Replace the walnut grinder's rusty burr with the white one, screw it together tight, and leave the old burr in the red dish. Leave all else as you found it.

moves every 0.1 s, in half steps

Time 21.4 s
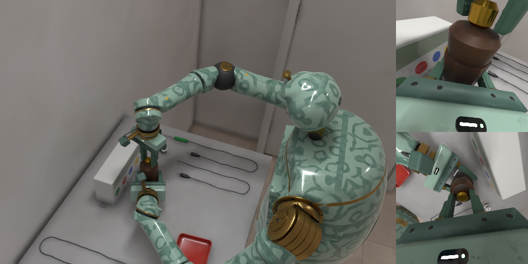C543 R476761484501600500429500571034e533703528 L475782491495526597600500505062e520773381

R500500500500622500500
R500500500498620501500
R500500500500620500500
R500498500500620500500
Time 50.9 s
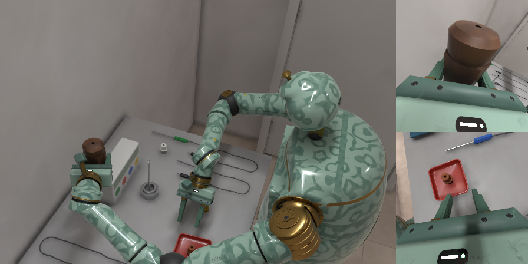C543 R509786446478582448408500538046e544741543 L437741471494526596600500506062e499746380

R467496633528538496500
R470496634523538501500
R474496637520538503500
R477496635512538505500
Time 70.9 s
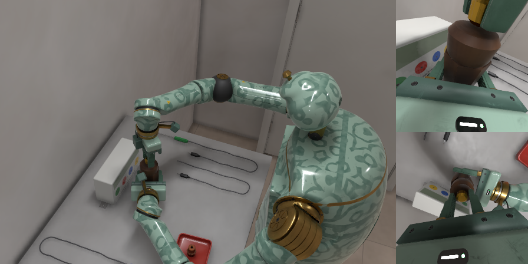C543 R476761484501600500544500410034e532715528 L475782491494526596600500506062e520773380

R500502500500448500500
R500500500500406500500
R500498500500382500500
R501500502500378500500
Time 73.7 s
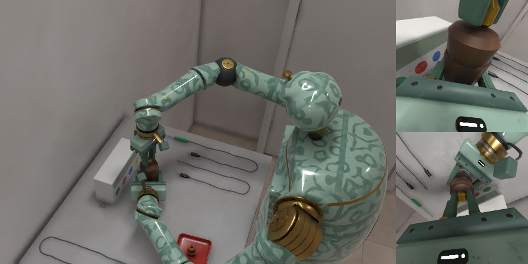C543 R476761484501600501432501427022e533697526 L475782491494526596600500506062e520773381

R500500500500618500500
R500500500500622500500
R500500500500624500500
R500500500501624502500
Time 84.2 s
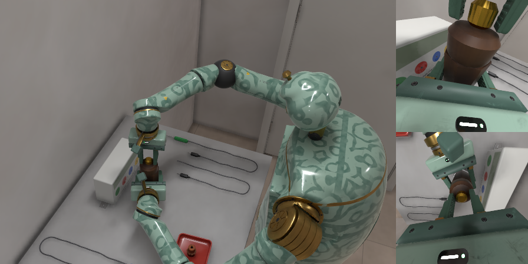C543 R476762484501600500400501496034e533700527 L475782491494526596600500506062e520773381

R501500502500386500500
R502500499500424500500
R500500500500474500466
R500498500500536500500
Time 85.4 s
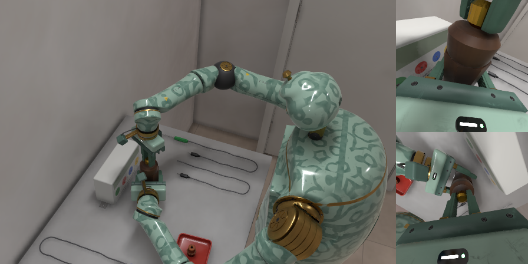C543 R476762484501600501439500579022e533702527 L475782491494526596600500506062e520773381

R500500500501612502500
R500500500501614502500
R500500500501610502500
R500500500501598502500
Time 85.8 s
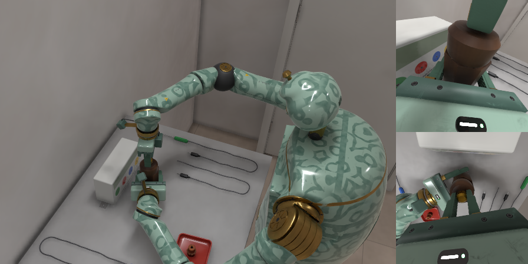C543 R476762484501600500516499599022e533704528 L475782491494526596600500506062e520773380

R500500500501584502500e500516504
R500500500501576502500
R500500500500574500500
R500500500500576500500
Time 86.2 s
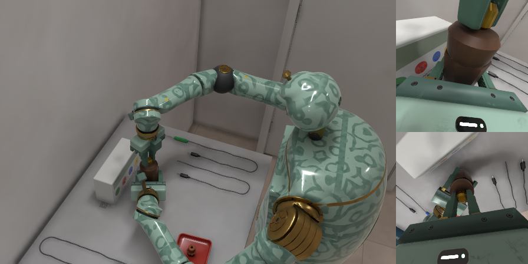C543 R476762484501600501567499574022e532706528 L475782491495526597600500506062e520773380

R500500500501576502500
R500500500501576502500
R500500500500500500500 L500498500500500500500
hold
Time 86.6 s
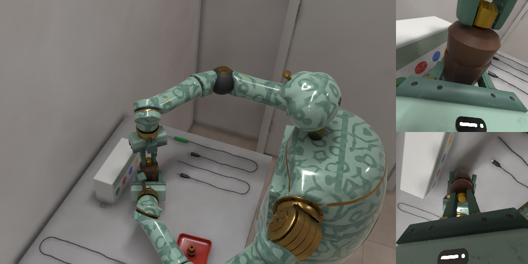C543 R476762484501600501589499546022e532707528 L475782491494526596600500506062e520773381

hold
hold
hold
R502500499500500500500
R502500499500514500500
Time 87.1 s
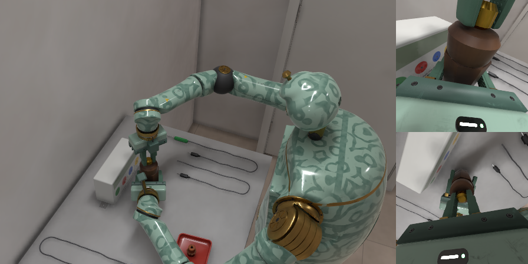C543 R476762484501600501585499552022e532707528 L475782491494526597600500506062e520774380

R502500499500528500500
R500500500500538500500
R500500500500540500500
R500500500500540500500
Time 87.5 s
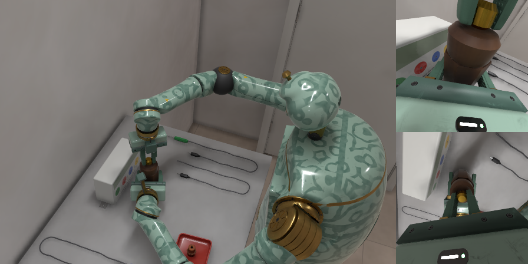C543 R476762484501600501595499530022e532708528 L475782491496526597600499504062e520773381

R500500500500536500500
R500500500500524500500
hold
hold
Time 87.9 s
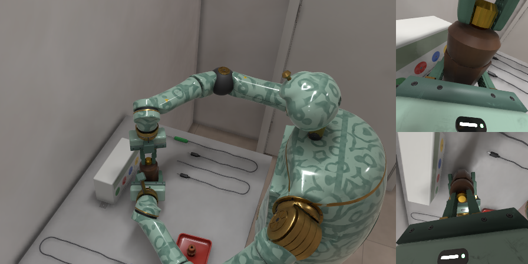C543 R476762484502600501598498518022e532708528 L475782491497526597600499504062e520773381

R502500499501504502524 L500500500501496502534
hold
hold
L500500500
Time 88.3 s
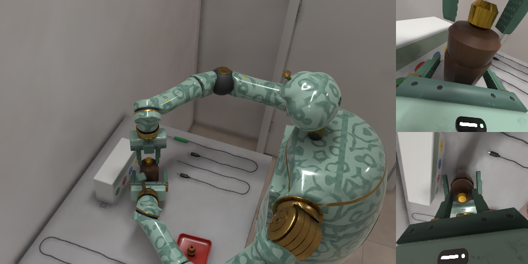C543 R476762484501600501599499517046e532708528 L475782491495525597600500505096e520774381

R500496500 L500500496
R500480500 L502494478
R504460500 L504488457
R524442503 L504482432
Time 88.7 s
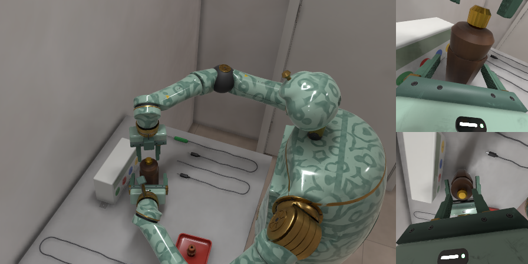C543 R476757484501600501599499517046e533706528 L475781485495525597600500506096e521773376

R547434507 L505476413
R565442511 L504468407
R575454512 L507468412
R562466510499500498500 L505472429
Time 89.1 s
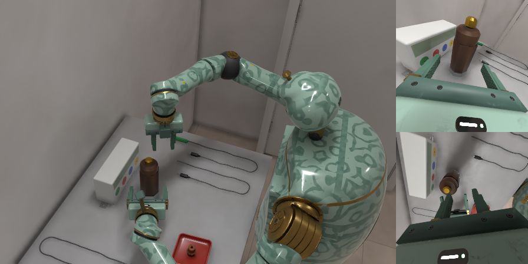C543 R489745487500600501599500516046e537699538 L476775467494526596600500506096e524770360

R542474507 L504478452
R522486504 L501488477
L501496493
hold
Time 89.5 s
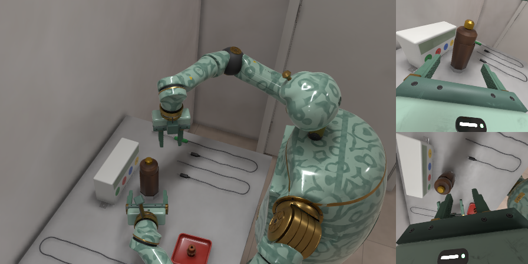C543 R493743487501600501599499516046e539697541 L477773462495525597600500505096e525767355

R500500500
hold
hold
hold
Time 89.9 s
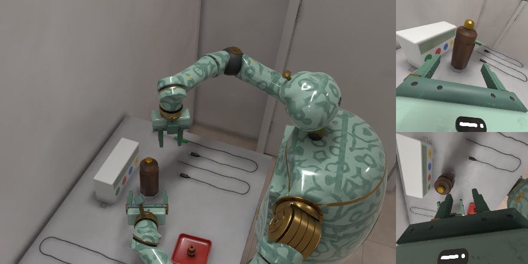C543 R493743487501600501599499516046e539697541 L477773462495525597600500505096e525767355

hold
hold
hold
hold
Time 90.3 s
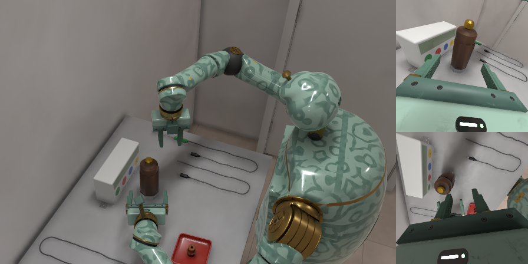C543 R493743487501600501599499516046e539697541 L477773462495525597600500505096e525767355

done
